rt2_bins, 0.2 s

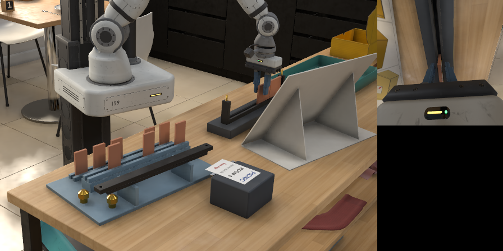R 398 387 88, 1 -1 -100, -96 -29 -1, 24. Base. Camera 1706 -864 732, -74 54 -40, 58 82 4

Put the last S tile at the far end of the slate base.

0 128 128 145 128 128 128 198 128 128 128
